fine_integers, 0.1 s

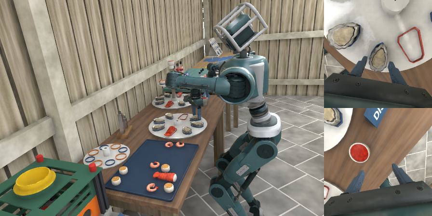R 276 -378 869, 1 2 -100, -70 -71 -2, 78. L 323 -69 824, 0 0 -100, 68 -73 0, 60. Base. Camera -68 1366 1446, 38 -86 -35, -92 -37 -10
27571,-37767,86876,-28919,11810,-29,7800,32275,-6931,82384,-29198,-11539,24,6025,0,0,0

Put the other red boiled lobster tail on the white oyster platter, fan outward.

27542,-37727,86926,-28920,11810,-36,7800,32258,-4729,84584,-29346,-11155,23,6025,-10,2,-1
